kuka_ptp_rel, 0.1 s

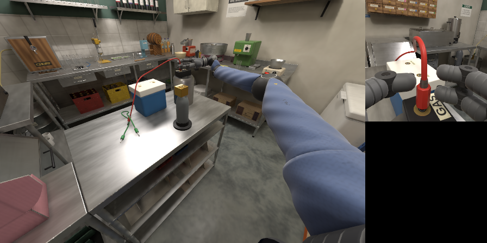R joints 94 30 -105 40 50 79 -136, 1057 -173 1138, -4 100 -7, 100 4 0, 24, tips 0 -24 158, 15 22 160, -15 22 160. Torso joints 513. Base. Camera 143 -23 1343, 78 -16 -60, -20 -98 0

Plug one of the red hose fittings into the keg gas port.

PTP_REL {A1 0.02, A2 -0.03, A3 0.06, A4 -0.07, A5 -0.04, A6 0.06, A7 0.03}
GRIP(22.4)
